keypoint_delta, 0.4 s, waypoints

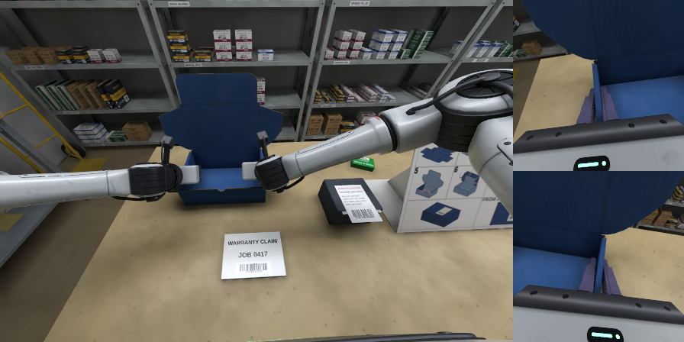R 15 428 439, -8 67 74, 100 2 8, 15. L -224 429 421, -3 67 74, 100 -1 5, 13. Base. Camera 452, 0 71 70, 100 0 0

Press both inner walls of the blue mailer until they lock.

R512498501509492508500490506 L491521498489491508498490507 B500500500
